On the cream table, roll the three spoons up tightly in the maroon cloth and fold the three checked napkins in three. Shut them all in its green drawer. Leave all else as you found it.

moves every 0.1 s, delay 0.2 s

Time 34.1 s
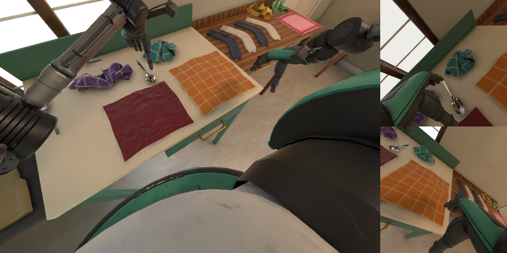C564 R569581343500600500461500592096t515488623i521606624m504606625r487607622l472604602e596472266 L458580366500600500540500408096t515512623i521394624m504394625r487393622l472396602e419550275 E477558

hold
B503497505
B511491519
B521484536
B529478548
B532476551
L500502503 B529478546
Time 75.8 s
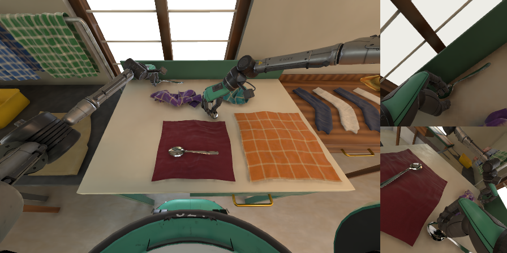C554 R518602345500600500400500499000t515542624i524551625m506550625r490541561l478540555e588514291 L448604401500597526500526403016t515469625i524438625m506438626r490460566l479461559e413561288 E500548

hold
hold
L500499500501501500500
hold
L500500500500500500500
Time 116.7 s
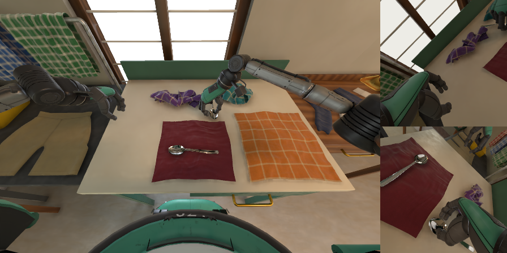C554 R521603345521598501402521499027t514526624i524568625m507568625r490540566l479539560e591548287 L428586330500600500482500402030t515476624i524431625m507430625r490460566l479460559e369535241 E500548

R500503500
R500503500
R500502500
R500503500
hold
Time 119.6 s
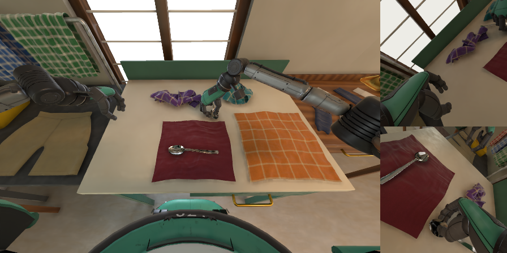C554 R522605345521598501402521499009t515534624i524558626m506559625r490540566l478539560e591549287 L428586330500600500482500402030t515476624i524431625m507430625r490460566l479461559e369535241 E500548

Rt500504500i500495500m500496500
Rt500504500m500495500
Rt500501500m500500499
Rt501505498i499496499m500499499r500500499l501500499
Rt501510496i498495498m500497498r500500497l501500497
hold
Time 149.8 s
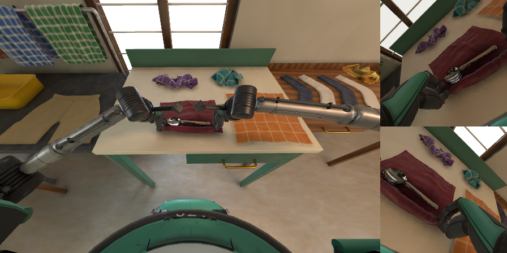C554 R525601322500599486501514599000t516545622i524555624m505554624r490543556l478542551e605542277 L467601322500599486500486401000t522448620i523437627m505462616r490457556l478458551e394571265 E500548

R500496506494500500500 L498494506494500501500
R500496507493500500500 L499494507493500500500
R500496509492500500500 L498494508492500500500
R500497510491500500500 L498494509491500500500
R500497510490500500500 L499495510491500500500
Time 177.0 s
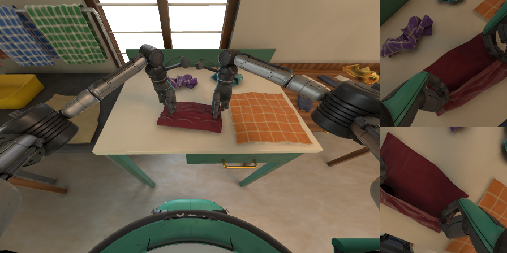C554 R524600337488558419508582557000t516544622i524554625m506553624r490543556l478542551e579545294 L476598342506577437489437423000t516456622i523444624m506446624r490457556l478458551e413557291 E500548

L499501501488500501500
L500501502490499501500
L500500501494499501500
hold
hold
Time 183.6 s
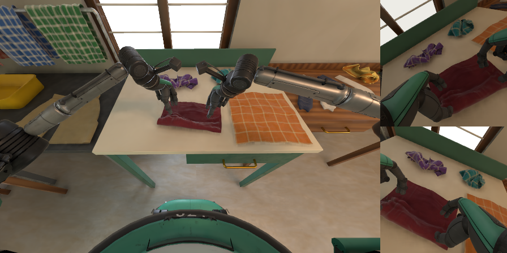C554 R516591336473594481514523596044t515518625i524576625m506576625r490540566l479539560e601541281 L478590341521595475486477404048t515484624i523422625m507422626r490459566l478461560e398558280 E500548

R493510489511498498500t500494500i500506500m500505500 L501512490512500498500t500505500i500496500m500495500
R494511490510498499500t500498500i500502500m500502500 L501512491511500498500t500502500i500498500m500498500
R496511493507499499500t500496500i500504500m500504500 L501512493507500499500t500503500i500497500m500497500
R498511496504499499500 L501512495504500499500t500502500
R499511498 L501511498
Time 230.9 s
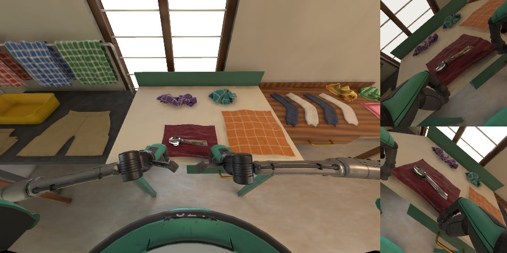C550 R521622304494600496491504599000t516543624i524551626m506550625r490541561l479540556e609554268 L469622305506600496485497401000t515457624i524449625m506450625r490459561l479460555e381564255 E500548

L500499500
hold
hold
Li500502500
Lt500503501i501494502m500502498
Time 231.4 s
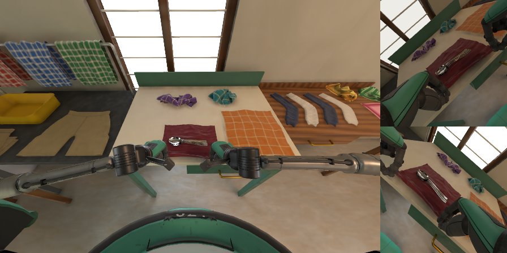C550 R522619304494600495483504598000t516543624i524551626m506550625r490541561l479540555e611551267 L469619306506600495479497402000t515457624i524449625m506450625r490459561l479460555e380562256 E500548

Lt500518503i501479504m499511484r500500501
Lt498541502i498460501m499513466r500500502l500501501
Lt499547499i493458498m500505457r500500503l500501502
Rt501504498 Lt501535497i493468496m501497469r500499503l500502503
Lt501520496i495481495r500500502
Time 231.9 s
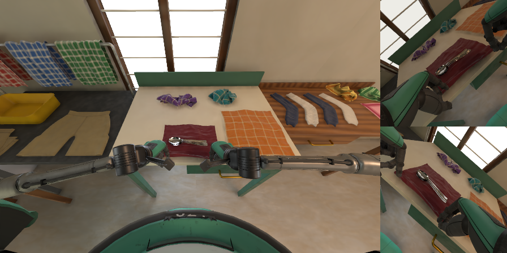C550 R522619304494600495483504598000t516543624i524551626m506550625r490541561l479540555e611551267 L469619306506600495479497402026t515484627i524422630m505463599r490459562l479460556e380562256 E500548

Li496488496r500500502l500500502
Rm500498499 Lm500498497
Li498494498r500501501
Rr500501499
Rt500499500i500504501m500496497
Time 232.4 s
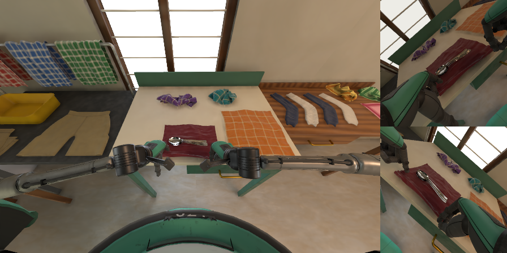C550 R522619304494600495483504598000t516543624i524551626m506550625r490541561l479540555e611551267 L469619306506600495479497402069t515512623i516399625m506457575r490459565l478461559e380562256 E500548

Rt500483504i501522504m499489486r499500500
Rt500470503i497540502m499487468r500500502l500500501
Rt499459500i493545497m500495457r500499504l500500502
Rt501467498i492532495m501504466r500499505l500499504
Rt500476497i494518496r500499503l500499503
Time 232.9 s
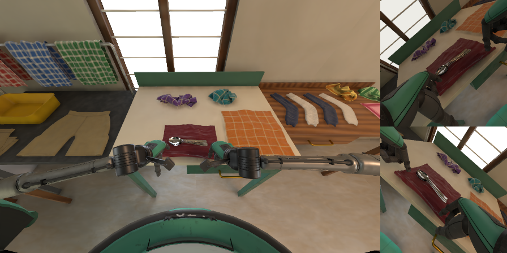C550 R522619304494600495483504598013t516528627i525572629m505539609r490541561l479540556e611551267 L469619306506600495479497402071t515512623i515395624m506456574r490460566l478461559e380562256 E500548

Rt500486497i497507498r500500502l500500502
Rt499492497m500501498
Rt499495499
hold
Rt500499500
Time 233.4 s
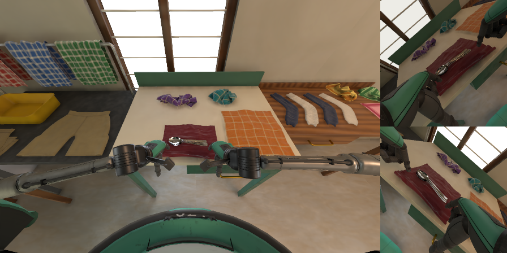C550 R522619304494600495483504598069t516490624i516605624m506543575r490540566l478539559e611551267 L469619306506600495479497402071t515512623i515395624m506456574r490460566l478461559e380562256 E500548

R500498503500498500500t500501501i499498501 L500499502500502500500t500499500i500501500
R501496508500494500500 L499496507500506500500
R502494513501491501500t500505501i500499500 L498494512500509500500t500496502i500502501
R502493516501489501500t500509502i500496501m500500499r500500499 L498492515501511499500t500498501i500502501
R502493518500487501500t500503501i500498501m501500500r500500499 L499493517501512499500t500495501i500504501
R502493520500485501500t500503501i500499500 L499493518500513499500
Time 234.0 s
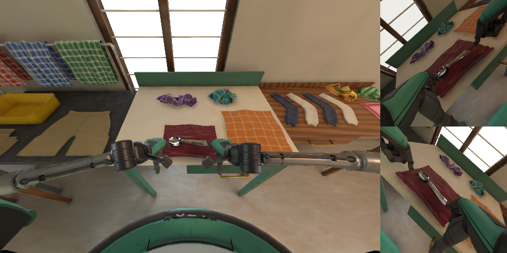C550 R522618307494600495476503597069t515489623i515602625m506543574r490540566l478539560e612549267 L469618309506600495472496404069t515511623i515396624m506456574r490460566l478461559e379560256 E500548

R502493522500484501500t500506502i500495501m500500498r500500498l501500498 L498494520500515499500t500495500i500505500
R501493523501484501500t500502500i500498500m500500501r500500501l501500500 L498493521500516498500t500496501i500505501
R501494524500483501500t500501499i500497499m500500501r500500501 L498494523500517498500t500498500i500503500
R501496525500482501500l500500501 L499495524500517499500i500502500
R501496527500481502500t500501499i500498499 L499497525501518499500t500494501i500506501m500500499r500500499l500500499
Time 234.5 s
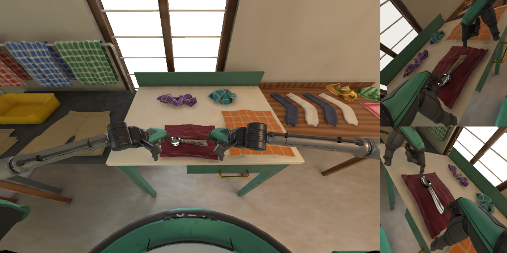C550 R523615317494600494452502588056t515498626i515595627m506543573r490540565l479539558e614544267 L468615318506600494450498414059t515504625i515403625m506456574r490460566l478461559e378556259 E500548

R501497527500481502500t500504500i500496500e493489514 L500497526500518498500t499500500i499502500m501500500r500500501l501500500
R501499527500481501500t500505500i500494500 L500499527500519498500t499495500i499504500r500500501
R501500528500481501500t500505500i500494500 L501499528500519498500t500493499r500500501l500500501
R500501528499480501500t500509500i500494500 L501501528500519499500t500491499i500507499
R499502527499481501500t500504500i500495500 L501503528499519499500t500493500i500503500
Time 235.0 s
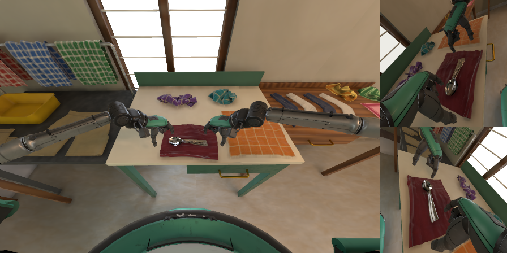C550 R523613329493599492429501570053t515500625i515592625m507543574r490540566l479539560e610539273 L468613329506599492428499431053t515501625i515408626m506456574r490460566l479461559e382555266 E500548

R498504526499481501500t500504500i500494500 L502505527499519499500t500496500i501504500e522505525
R499507525499482501500t500504500 L502506527499518499500t500496500i500505500
R498507524498483501500i500495500 L502506526499517500500i500504500
R498508522498484500500t500503500 L502507524499516500500t500497500i500505500
R498508521498485500500t500503500i500495500 L502508523499515500500t500497500i500505500
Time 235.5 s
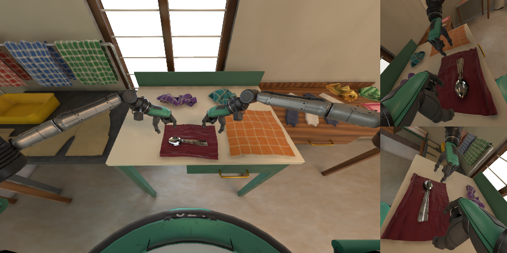C550 R523615344495599488408500540039t515508625i515582625m507543574r490540566l479539560e601543283 L468615345505599487408500461039t515490625i515415626m507456574r490460566l478461560e392558278 E500548

R498508520499486500500t500504500 L502509522498514500500t500497500i500505500
R498508518499487500500t500504500i500496500 L502508520498512500500t500497500i500505500
R499507516499489500500t500504500 L502507518499511500500t500496500i500504500
R499505511499492500500t500504500 L502505513500508500500t500496500
R499502506t500504500 L501502506500504500500t500499500i500502500
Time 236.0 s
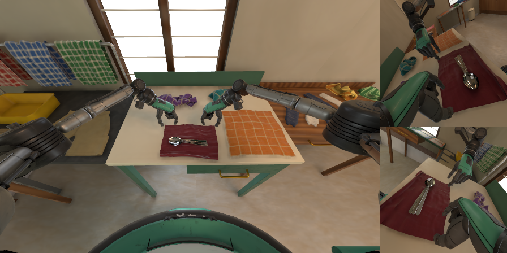C550 R522619355497599484401500515031t515514625i515576625m507543574r490540566l479539560e586549292 L470619356502598483401500486031t515486624i515423626m507456574r490460566l478461560e409559290 E500548

Rt500504500i500496500m500500499 Lt500495499i500507499m499500499r500500499l501500499
R501500499t500502500i499500500m499500500 Lt500498500i500501500m499500500l501500500
Ri500501500 Li500499500
Ri500502500 Lm500500501
hold
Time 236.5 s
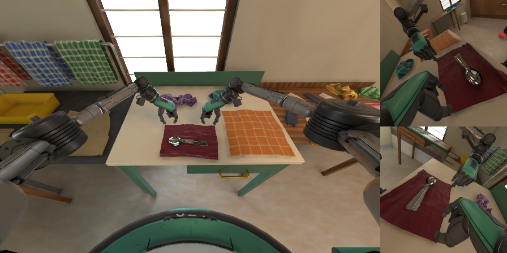C550 R522620358498598483400500508024t515519625i515572625m506543574r490540566l479539560e579550295 L470620359501598482400500494023t515480624i515429625m506456574r490460566l479461559e416559294 E500548

hold
hold
R500504500500499500500 L500505500501501500500
R500509501501498500500e494501502 L501510501502502500500
R499513501502498500500 L502513502502503500500
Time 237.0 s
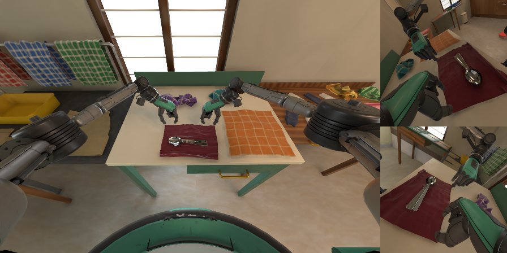C550 R522620358499599483400500508025t515519625i515574625m506543574r490540566l479539560e579550295 L470620359501598482400500493025t515481624i515426625m506456574r490460566l479461560e416559294 E500548

R500512501502498500500 L501512503
R500513500501498500500 L501512503502502500500
R500511501502498500500 L501511502502503500500
R500507500 L501508501
hold
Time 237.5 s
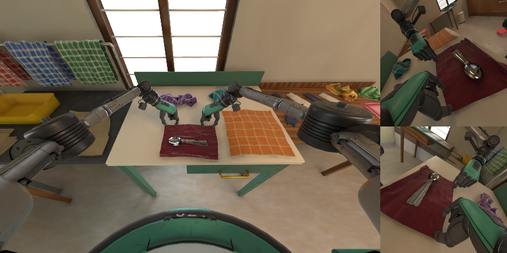C550 R522627359499599485400500504025t515519625i515574625m506543574r490540566l479539560e576552295 L471627361501599486400500498025t515481624i515426625m506456574r490460566l479461560e420560294 E500548

R500500500
hold
hold
hold
R500501499 L500501500
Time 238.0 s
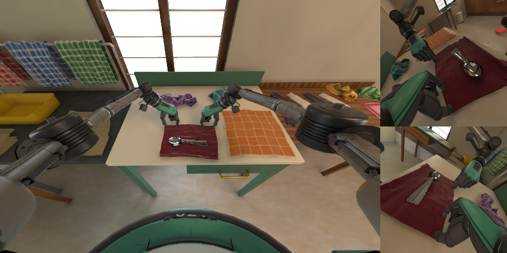C550 R522628359499599486400500504025t515519625i515574625m506543574r490540566l479539560e575553295 L471628361500599486400500499025t515481624i515426625m506456574r490460566l479461560e422561295 E500548

R500502499 L500502499
R500503499 L500503499
L500502499
L500503500
Rt500502500i499498500 L500504500t500498500i500502500
R500503500t500507499i500495499m501500499r500500499 L501503500t501493499i501506499m500500499l500500499
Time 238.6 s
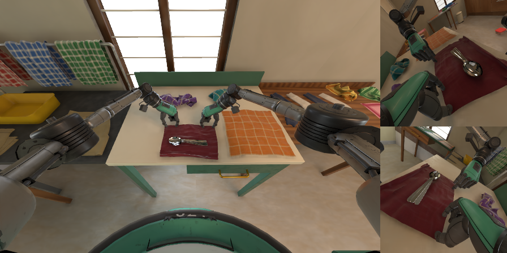C550 R522628359499599486400500504025t515519624i515574625m506543574r490540566l479539560e575554296 L471629361500599486400500499024t515481624i515426625m506456574r490460566l479461560e422561295 E500548

R499503500t501513498i501488498m501500497r500500497l500500498 Lt501486498i501512498m500500497r500500497l500500498
R499503500t501518496i502483496 L502503500500500500500t501482496i502517496l500500497
R498503500t501515496i502486497m500500497r500500497l501500497 L502502500t500485497i501514497m500500497r500500497
R498502500t501511497i501490498m500500497r500500497 L503502499t500490498i501510498m500500497r500500497l501499497
R497501500t500507499i500494499m500500497r500500497l501501498 L503501499t500494499i500506499m500500497r500500497
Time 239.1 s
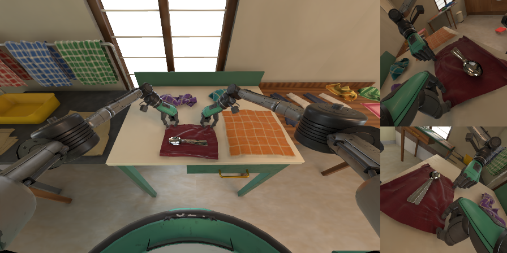C550 R521629359499599486400500504008t516530623i516563623m507543572r490540564l479539558e575554296 L471629361500599486400500499007t516469623i516437623m506456572r490460563l479461558e423561295 E500548

Rm500500497r500500497l500500498 Lt500495499i500505499m500500497r500500497l501499498
R498501499t500506499i500495499m500500497r500500497l500500498 L502501500t500494499i500505499m500500497r500500497l500500498
R498502500t500507499i501494499m500500497l500500498 L502502500i501506499m500500497l500500498
R498503500i501493498m500500497r500501497l500501498 L503503500t500493498m500500497r500499498l500500498
R498503500t500508498i501492498m500500497l500501498 L502503500t500492498i501508498m500500497l500499498
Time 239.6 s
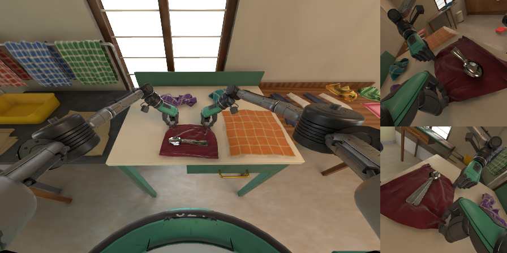C550 R520629359499599486400500504000t516540621i517555622m507543567r490540560l479540555e574554296 L472630361500599486400500499000t516460621i517445622m506456567r491460559l479460554e423561295 E500548

R498503500t500509497i501491497m500501498l500501498 L502503500t500491497i501508497m500499498r499499499
R498503500r499501499 L502503500t501490497i502509497m500499498r499499499
R498503500t501510497i502491497m500501499l500501499 L502503500t501489496i502510496l500499499
R498503500r499502499 L502503500r500499499
R498503500 L502503500r500498499
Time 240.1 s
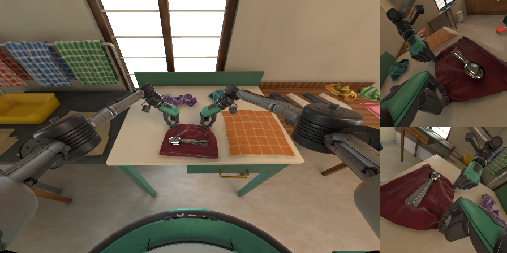C550 R519629359499599486400500504000t516540622i517554623m507544563r491541557l478541552e574554296 L473629361500599487400500499000t516461622i517446623m506456564r490459557l479459552e424561295 E500548

R498503500t500511496i501490496 L502503500
R498503500
L501502500
hold
R500502500 L500503500
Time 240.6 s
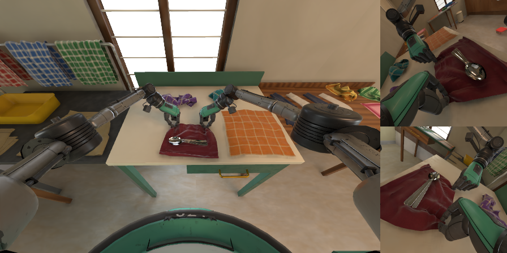C550 R518629359499599486400500504000t516540622i517554623m507545563r490543556l478542551e573554296 L474629361500599487400500499000t516460622i517446623m506455563r490457556l478458551e424561295 E500548

hold
hold
R501498500501500499500 L499498499501500500500
R501493499502500499500 L499493498502500500500
R501489498504500500500 L498487497504499500500
R501486495505500500500 L498484495505499500500
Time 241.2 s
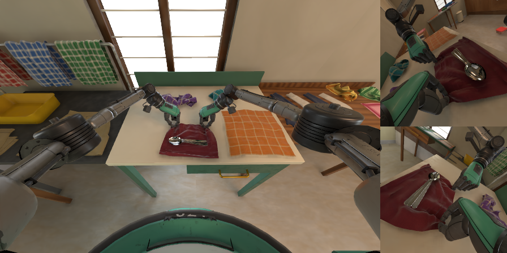C550 R518628358500599487400501504000t516540622i517554623m507545563r490543556l478542551e574554296 L474629360500599487400500499000t516460622i517446623m506455563r490457556l478458551e423561295 E500548

R502485492507500500500 L498483491507500500500
R502483490509500500500 L499483489509500500500
R502483488512500500500 L498484487511500500500
R502483485514500500500 L498484484513500500500
R501485482515500499500e532484482 L497485481515500500500
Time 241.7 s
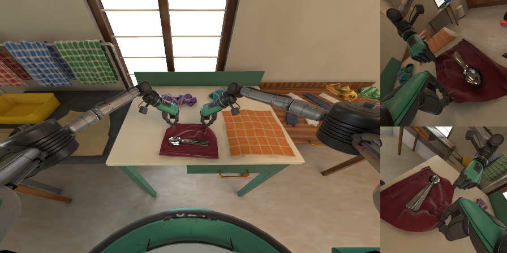C550 R519621356500600499400500504000t516540622i517554623m507545563r490543556l478542551e585550292 L473621357500600499400500498000t516460622i517446623m506455563r490457556l478458551e411561290 E500548

R501486480516500499500e529485482 L498486479517500500500
R501489477517500500500e528486480 L498488477518500500500
R501492475518499500500 L499490474518501500500
R501493474519499500500 L500492473519501500500
R500495473519499499500 L500495473519500500500
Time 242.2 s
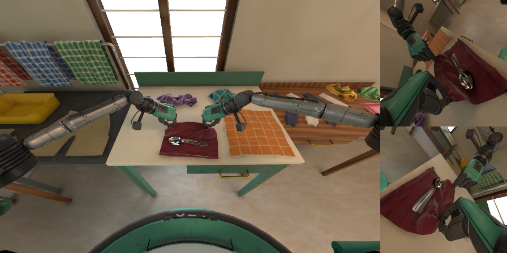C550 R520615348502597524400501505000t516540622i517554623m507545563r490543556l478542551e601543283 L472615350499597525400500498000t516460622i517446623m506455563r490457556l478458551e394560278 E500548

R500499473519499499500 L500499473519500500500
R499503474519500500500 L500503474519500500500
R499507477519500500500 L501507476518500500500
R500509479518500500500 L501509478517500500500
R500511481515500499500 L500510481514500500500
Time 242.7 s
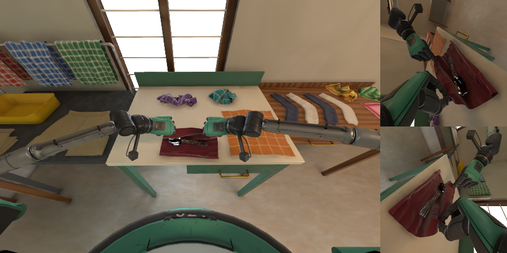C550 R520613336503584555400501504000t516540622i517554623m507545563r490543556l478542551e611544271 L472613338499583555400500498000t516460622i517446623m506455563r490457556l478458551e382558263 E500548

R501511484512500499500 L500511483511500501500
R500512487509499499500t501511496 L499512486509500501500
R500512489507500500500 L500512489507500500500
R500513491505500500500 L500512492505500500500
R500512493503500500500 L500511494503500500500
